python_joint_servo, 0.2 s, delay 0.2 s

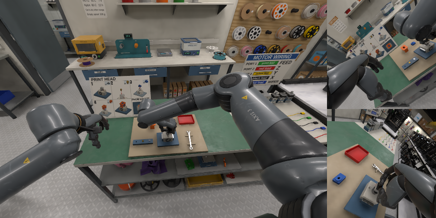R joints 89 35 -106 88 89 -93 170, 568 -145 104, 1 0 -100, -17 -98 0, 0, tips 17 34 108, 25 55 109, 6 44 75, -13 40 67. L joints 26 63 -30 142 42 -87 57, 482 158 263, 0 0 -100, -99 15 0, 69, tips 17 -4 124, 27 -89 125, 6 -90 125, -13 -40 66. Torso joints 757. Camera 132 -18 668, 73 -17 -66, -22 -98 0
right.servo_j([1.557, 0.605, -1.858, 1.542, 1.552, -1.627, 2.974])
right.gripper.move(0.000)
right.move_thumb(0.017, 0.034, 0.108)
right.move_index(0.025, 0.055, 0.109)
right.move_middle(0.006, 0.044, 0.075)
right.move_ring(-0.013, 0.040, 0.067)
left.servo_j([0.456, 1.102, -0.518, 2.486, 0.730, -1.515, 1.001])
left.gripper.move(0.069)
left.move_thumb(0.017, -0.004, 0.124)
left.move_index(0.027, -0.089, 0.125)
left.move_middle(0.006, -0.090, 0.125)
left.move_ring(-0.013, -0.040, 0.066)
torso.move(0.757)

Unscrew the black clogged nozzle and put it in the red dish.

right.servo_j([1.620, 0.735, -2.002, 1.818, 1.194, -1.410, 2.650])
right.move_thumb(0.018, 0.038, 0.106)
right.move_index(0.025, 0.051, 0.107)
right.move_middle(0.006, 0.044, 0.072)
right.move_ring(-0.013, 0.040, 0.064)
left.servo_j([0.459, 1.101, -0.518, 2.484, 0.733, -1.516, 1.000])
left.move_index(0.028, -0.089, 0.125)
